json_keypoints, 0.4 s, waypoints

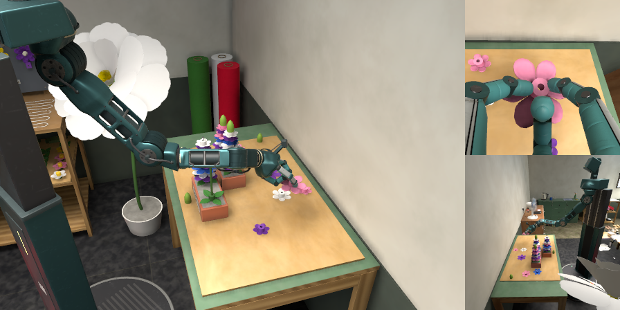R 552 -458 927, 47 -55 -69, -85 -49 -19, 23, tips 0 -22 143, 14 8 156, 19 -11 99. Base. Camera -346 -1027 1731, 61 57 -55, 68 -74 -1
{"arm": {"points": [495.5, -391.8, 1008.9, 570.3, -448.0, 930.7, 533.5, -468.9, 922.4], "thumb": [0.0, -22.0, 142.9], "index": [14.0, 8.1, 155.6], "middle": [18.5, -10.7, 99.1]}, "base": [0.0, 0.0, 0.000]}

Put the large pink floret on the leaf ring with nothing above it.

{"arm": {"points": [394.9, -286.1, 1081.7, 477.6, -326.0, 1003.1, 458.1, -345.6, 997.7], "thumb": [0.0, -20.3, 142.1], "index": [9.9, 5.8, 153.9], "middle": [18.6, -10.3, 99.1]}, "base": [0.2, 0.0, 0.000]}
